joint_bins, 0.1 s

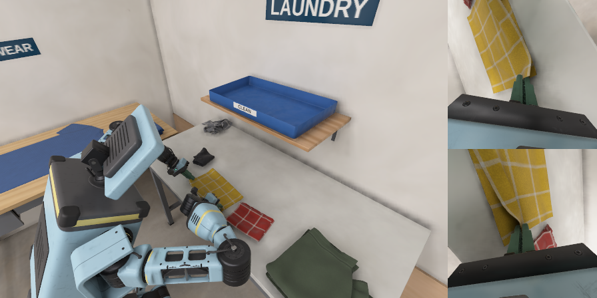R joints 123 43 -102 133 -144 79 10, 513 -133 22, 69 10 -71, 72 -6 69, 3. L joints 129 53 -106 125 64 -44 -53, 515 124 23, 44 -47 -77, -53 56 -64, 2. Torso joints 316. Base. Camera 156 -708 860, 47 66 -59, 79 -61 -6

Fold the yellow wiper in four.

129 129 129 129 129 129 128 36 129 129 128 129 129 128 127 37 128 128 128 128
